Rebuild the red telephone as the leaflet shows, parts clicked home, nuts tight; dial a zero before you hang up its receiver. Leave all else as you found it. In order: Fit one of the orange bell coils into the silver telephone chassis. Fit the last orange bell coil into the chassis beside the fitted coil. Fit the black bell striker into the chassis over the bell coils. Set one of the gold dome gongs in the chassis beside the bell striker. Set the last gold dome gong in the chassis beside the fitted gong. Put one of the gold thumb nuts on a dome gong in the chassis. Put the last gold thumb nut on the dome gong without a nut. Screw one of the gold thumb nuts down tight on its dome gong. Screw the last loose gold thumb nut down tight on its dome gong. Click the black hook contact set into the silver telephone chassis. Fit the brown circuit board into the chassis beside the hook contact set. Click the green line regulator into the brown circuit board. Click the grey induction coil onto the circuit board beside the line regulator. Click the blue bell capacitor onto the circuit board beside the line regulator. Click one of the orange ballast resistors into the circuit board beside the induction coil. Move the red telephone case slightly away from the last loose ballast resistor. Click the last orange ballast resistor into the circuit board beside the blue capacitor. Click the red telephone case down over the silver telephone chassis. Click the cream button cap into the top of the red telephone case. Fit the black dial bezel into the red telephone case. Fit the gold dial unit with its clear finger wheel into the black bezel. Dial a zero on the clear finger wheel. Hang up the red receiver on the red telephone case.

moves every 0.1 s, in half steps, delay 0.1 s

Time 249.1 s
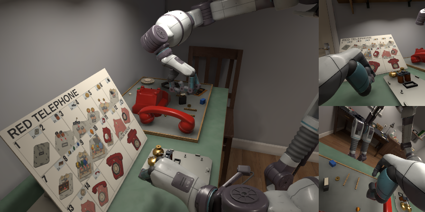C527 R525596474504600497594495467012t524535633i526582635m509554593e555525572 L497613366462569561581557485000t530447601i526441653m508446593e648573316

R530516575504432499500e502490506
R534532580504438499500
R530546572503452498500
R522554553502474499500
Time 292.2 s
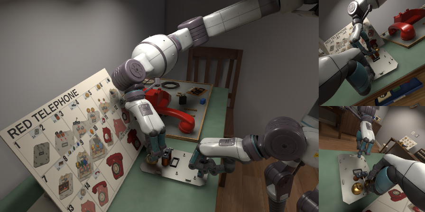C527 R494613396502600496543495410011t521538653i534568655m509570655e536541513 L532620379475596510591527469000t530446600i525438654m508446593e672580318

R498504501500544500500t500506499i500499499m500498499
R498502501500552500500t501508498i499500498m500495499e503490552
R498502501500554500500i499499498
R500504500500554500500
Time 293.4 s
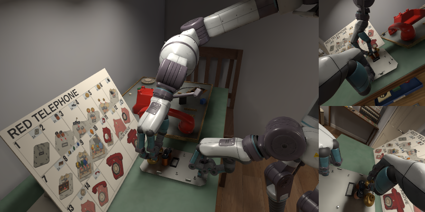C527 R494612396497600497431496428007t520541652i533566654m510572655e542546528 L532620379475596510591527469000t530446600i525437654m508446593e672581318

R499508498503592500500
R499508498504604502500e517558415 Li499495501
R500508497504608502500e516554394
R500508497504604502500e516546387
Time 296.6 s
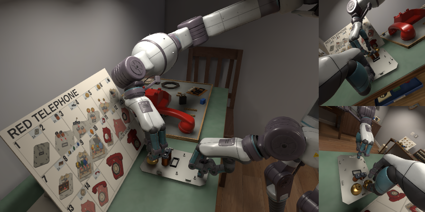C527 R494610396502600496548495412020t522538653i534578654m509578655e535540512 L532620379475596510591527469000t530446600i525438654m508446593e672581318

Li499494501
hold
R499504498
R499510498502498499500
R497514500
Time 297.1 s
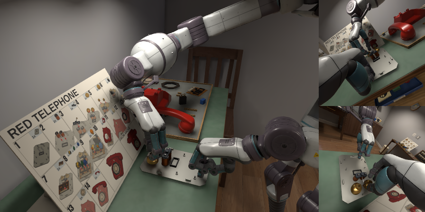C527 R494611396503600496548495412020t522538653i534578654m509578655e536541511 L532620379475596510591527469000t530446600i525438654m508446593e672581318

R497514500500498500500
Rt500504500i500498500m500497500
R498504501501502502500t500506500i500496500m500495500
R497502500t500506500i500496500m500495500
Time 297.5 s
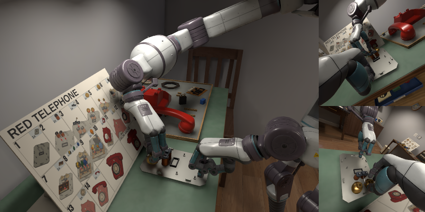C527 R494613396503600496549495413017t522540653i534577654m509577655e536541511 L532620379475596510591527469000t530446600i525438654m508446593e672581318

R499502498500504500500t500501500i500496500m500494500
Ri500496500m500500499
R499504498500504500500i500496500
R499504498500510500500i500495500
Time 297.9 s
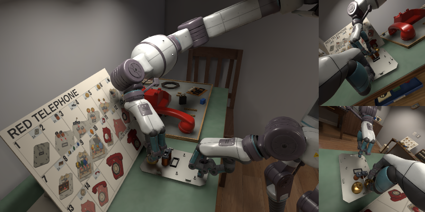C527 R494612396502600497547496412011t521541654i534572655m509573654e536541512 L532620379475596510591527469000t530446600i525438654m508446593e672581318

R500502500500530500500i500495500
R500502500500546500500i500495500
R500502500500552500500t500505499i499500500
R500504500500554500500t501509497i499498498m500498499
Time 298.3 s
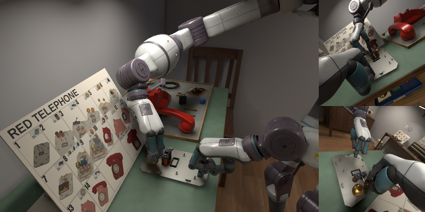C527 R494613396501600497524496403010t521540654i534568655m509574654e537542520 L532620379475596510591527469000t530446600i525438654m508446593e672581318

R500504500500554500500t502514496i498496497m500496498
R499502498498554501500t502514496i499495498m500495498
R500502497498554501500m500496499
R500502497500554500500
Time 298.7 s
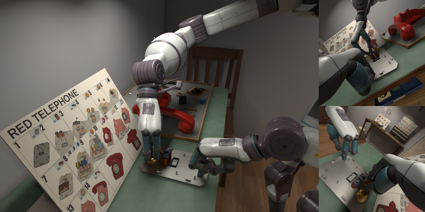C527 R494613396500600496483496401007t520543653i534569654m509572653e539540528 L532620379475596510591527469000t530446600i525438654m508446593e672581318

R499504496500552500500
R501504494501556502500t504512497
R501504494501566502500e526556491
R499504496501574502500
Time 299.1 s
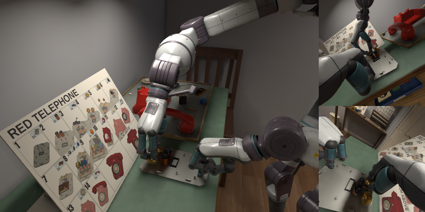C527 R494612396498600497445496417007t518543653i534567654m509572653e542547529 L532620379475596510591526469000t530446600i525438654m508446593e672581318

R499504496501584502500
R499506496504596502500e522562432
R498506494504606502500
R496504495504610502500e518552385
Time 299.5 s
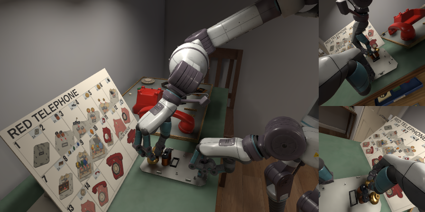C527 R494612396496600498406496467006t520544653i533567654m509573654e547561516 L532620379475596509591526469000t530446600i525437654m508446593e672581318

R498504497504598502500
R498504497506576501500t504512497i499496499m499495498
R499504498506548501500t502506498i500498499m500497499
Rt500499500i500500499m501500500
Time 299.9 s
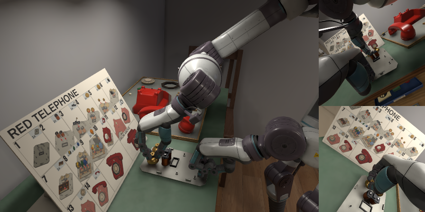C527 R494612395495600501405495530006t520544653i533567654m509573654e551567498 L532620379475596510591526469000t530446600i525437654m508446593e672581318

R500502500503502498500i500501500m500501500
R500500500502496499500t500499500i500501500m500501500e492492503
R498496501502486499500t500499500i500501500m500501500
R498490501502470499500t500498500i500501500m500501500
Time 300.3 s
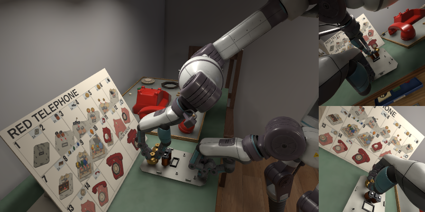C527 R494612395495600503405494532009t520542653i534568654m509575654e550566498 L532620379475596510591527469000t530446600i525438654m508446593e672581318

R500490500499448498500t500495500i500505500m500504500
R498496501499426498500t500496500i500506500m500503500e485468588
R500502503499412498500t501498500i500507500
R498500504498408497500i500505501m500499500e484452596
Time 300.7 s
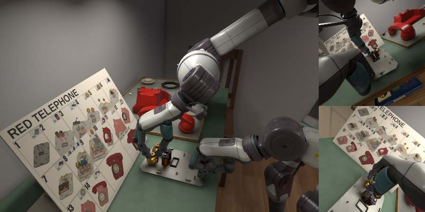C527 R494610395494600502401494489017t520538653i534573654m509578654e547560514 L532620379475596510591527469000t530446600i525437654m508446593e672581318

R500502503498408497500m500499500
R497500502496408495500t501500500
R498502501496414495500e479442550
R495500504495426496500e474436532
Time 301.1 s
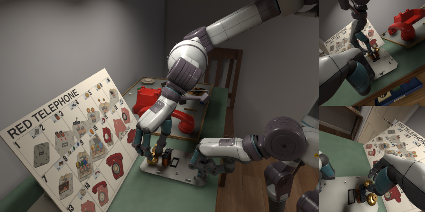C527 R494610396496600499430497429019t521538653i534577655m509577654e543549528 L532620379475596510591527469000t530446600i525437654m508446593e672581318

R495500504498434497500
R496500501498440497500e478452501
R494500499498448497500
R493500500498452497500
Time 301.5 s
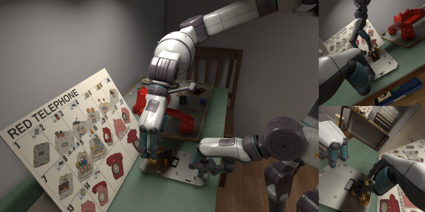C527 R494610396498600497470496405018t521539653i534577655m509577654e538538528 L532620379475596510591527469000t530446600i525438654m508446593e672581318

R497502500498452497500
R496502501499450498500
R497502500500442497500
R497502500500434497500
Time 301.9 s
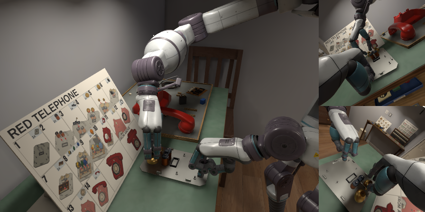C527 R494610396500600496507496400018t521538653i534577655m509577654e537539522 L532620379475596510591526469000t530446600i525438654m508446593e672581318

R496500498500438497500
R496502498500448497500e489496444
R499500498502468499500
hold
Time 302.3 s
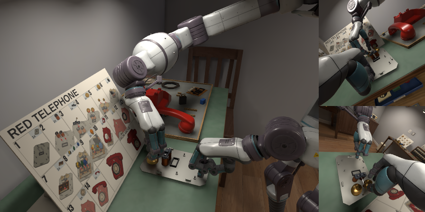C527 R494610396503600496547495412018t521538653i534577655m509577654e535540512 L532620379475596510591527469000t530446600i525438654m508446593e672581318

R498502501
R498502501500500500500
R499502498
hold
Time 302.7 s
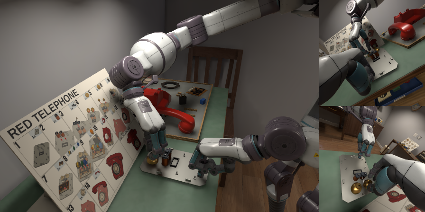C527 R494610396503600496549495413018t521538653i534577655m509577654e535539512 L532620379475596510591527469000t530446600i525438654m508446593e672581318

R499508498
R497514500500502500500
R497516500500504500500
R500512500i500498500
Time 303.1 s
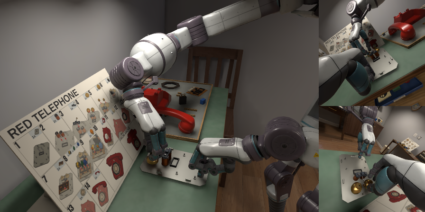C527 R494612396503600496548495412018t521538653i534577655m509577654e535540511 L532620379475596510591527469000t530446600i525438654m508446593e672581318

R500508500t500504500i500495500m500496500
R500504500502502499500i500494500
Rt500504500i500494500m500495500
R497502500500504500500t500499500i500494500m500498500
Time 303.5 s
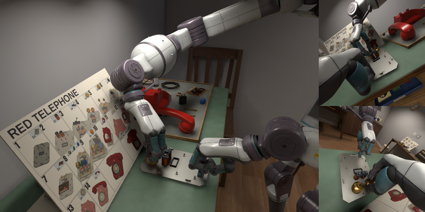C527 R494613396503600497547496412012t521541653i534572655m509574654e535541512 L532620379475596510591526469000t530446600i525438654m508446593e672581318

Ri500494500m500501500
R499502498500504500500t500502500i500498500m499499500
R499502498500520500500t501507498i499497498m499497499
R499502498500540500500t501508498
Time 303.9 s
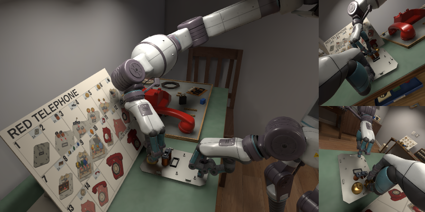C527 R494613396502600497543496410010t521540653i534568655m509573654e536541514 L532620379475596510591527469000t530446600i525437654m508446593e672581318

R498502501500552500500m500497499
R500502500500554500500t501507499i499496499e505486551
R499504498498554501500t502508498m500497499
R499504498500552503500i499497499
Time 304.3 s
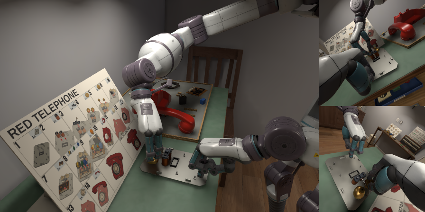C527 R494613396501600497507496400007t520542653i534568655m509571654e537539524 L532620379475596510591527469000t530446600i525438654m508446593e672581318

R502504499500552500500i499497499
R502504499500554500500t502509498i499496499 Li499494501
R500504497500554500500t504510498m500497499
R502504496500554500500
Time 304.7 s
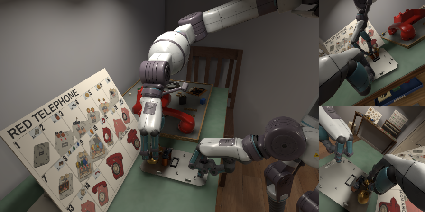C527 R494612396499600496467496406007t519542653i534567655m509571654e538539529 L532620379475596510591527469000t530446600i525438654m508446593e672581318

R502504496501560502500e523550498
R502506496503570500500
R500506497503578500500t504511497i499496498m500495498
R501506494502590503500
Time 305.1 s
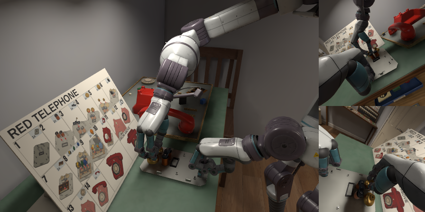C527 R494612396497600497428496431007t519542653i534567655m509572654e543550526 L532620379475596510591526469000t530446600i525437654m508446593e672581318

R501506494502602503500e520562419
R499506496504608502500
R499506496506606501500t505510497i499498499m499495498e515548382
R499504496504588499500
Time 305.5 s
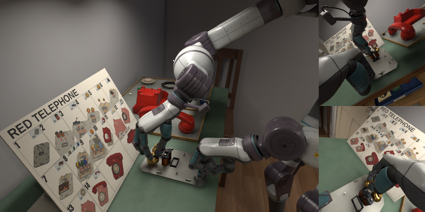C527 R494612396495600499400495498006t519542653i533566654m509572654e547562508 L532620379475596509591526469000t530446600i525437654m508446593e672581318

R500504497504562499500t504508498m499497499
R500504497504532499500t501502500i500499500m500499500
Rt499499500i500499500m501500500
R499502498503500500500i501500500m501500500
